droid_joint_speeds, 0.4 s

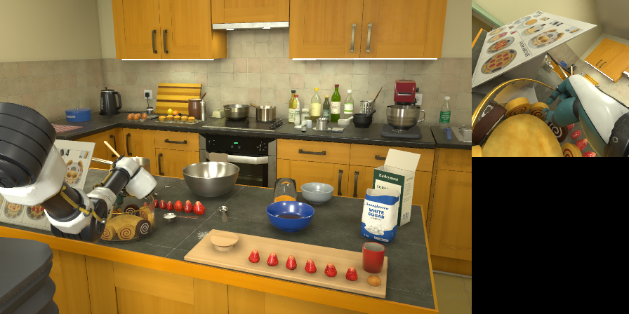R joints 43 -11 57 44 -53 -58, 678 35 67, 33 38 -86, 56 66 50, 1, tips 16 35 123, 16 59 124, 7 43 72, -10 40 64, -21 39 58. Torso joints 446. Base. Camera -484 -614 557, 95 19 -25, 20 -98 -1

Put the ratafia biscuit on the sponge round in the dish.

[-0.09, -0.01, 0.50, -0.23, -0.31, 0.37, 1.00, 0.003, 0.007, -0.002, 0.003, -0.008, -0.002, 0.000, -0.001, -0.011, 0.000, -0.002, -0.009, 0.003, 0.003, -0.007, 0.000, 0.000, 0.000, 0.000]
